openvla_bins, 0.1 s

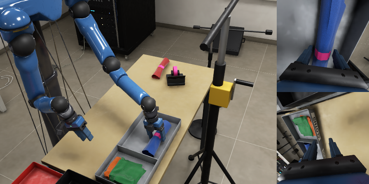R -252 223 1394, 48 75 46, -77 11 62, 40. L 102 246 1548, 23 83 51, 85 8 -52, 68. Base. Camera 1165, -6 -80 -60

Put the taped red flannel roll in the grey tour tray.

128 128 128 128 128 128 109 127 124 126 128 128 128 184 128 128 128
